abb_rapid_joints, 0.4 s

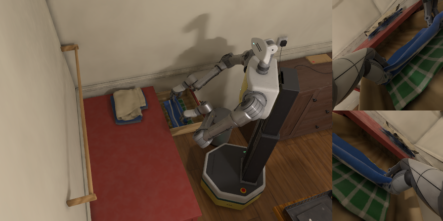R joints 21 51 -57 95 19 -20 37, 610 -254 728, 19 12 -97, 82 52 22, 0, tips 18 44 134, 30 59 136, 6 61 136, -12 56 131. L joints 39 13 -95 94 -8 -98 115, 488 -43 726, 21 6 -98, -95 -23 -22, 0, tips 18 -45 133, 25 -61 136, 6 -61 136, -11 -51 129. Torso joints 766. Base. Camera 327 1310 2328, 15 -66 -74, -97 -23 0
T_ROB_R: MoveAbsJ [21.2,50.9,-57.1,94.6,18.6,-20.4,36.7], vmax, fine, tool0;
T_ROB_R: g_MoveTo 0.0;
T_ROB_R: Set_thumb [17.5,44.2,133.9];
T_ROB_R: Set_index [29.5,59.4,135.8];
T_ROB_R: Set_middle [6.0,60.6,135.7];
T_ROB_R: Set_ring [-11.6,56.0,131.0];
T_ROB_L: MoveAbsJ [39.3,13.1,-94.6,94.2,-8.4,-98.3,115.2], vmax, fine, tool0;
T_ROB_L: g_MoveTo 0.0;
T_ROB_L: Set_thumb [17.8,-45.4,133.2];
T_ROB_L: Set_index [25.0,-61.2,136.2];
T_ROB_L: Set_middle [6.3,-60.6,135.6];
T_ROB_L: Set_ring [-10.8,-51.4,129.5];
Set_torso [766.4];
Set_base [0.0,0.0,0.0];

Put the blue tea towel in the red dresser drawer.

T_ROB_R: MoveAbsJ [22.1,52.2,-58.9,95.6,20.3,-22.1,36.8], vmax, fine, tool0;
T_ROB_R: g_MoveTo 8.4;
T_ROB_R: Set_thumb [16.2,37.3,134.5];
T_ROB_R: Set_index [23.8,62.8,135.2];
T_ROB_R: Set_middle [6.4,62.2,135.0];
T_ROB_R: Set_ring [-11.6,63.1,131.0];
T_ROB_L: MoveAbsJ [38.7,13.0,-93.9,95.0,-7.0,-98.1,114.6], vmax, fine, tool0;
T_ROB_L: g_MoveTo 9.9;
T_ROB_L: Set_thumb [16.5,-36.1,134.3];
T_ROB_L: Set_index [24.8,-63.2,134.8];
T_ROB_L: Set_middle [6.6,-63.5,135.2];
T_ROB_L: Set_ring [-11.6,-63.5,131.3];
